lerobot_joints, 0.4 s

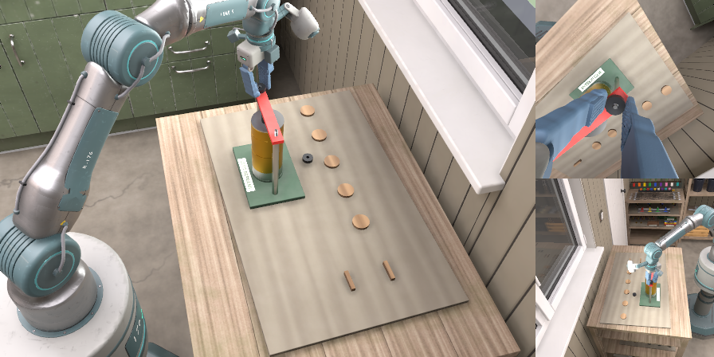R joints -49 40 69 0 66 94, 473 518 255, 5 5 -100, 70 71 7, 29. Torso joints 200. Base. Camera 439 -571 1182, 3 64 -77, 100 -4 0
{"j1.pos": -49.5, "j2.pos": 40.0, "j3.pos": 69.2, "j4.pos": -0.1, "j5.pos": 66.4, "j6.pos": 94.0, "grip.pos": 32, "t1.pos": 200.0, "forward.pos": 0.0, "left.pos": 0.0, "turn_left.pos": 0.0}

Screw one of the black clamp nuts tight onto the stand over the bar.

{"j1.pos": -49.3, "j2.pos": 40.2, "j3.pos": 68.9, "j4.pos": 1.1, "j5.pos": 66.7, "j6.pos": 77.7, "grip.pos": 15, "t1.pos": 200.0, "forward.pos": 0.0, "left.pos": 0.0, "turn_left.pos": 0.0}
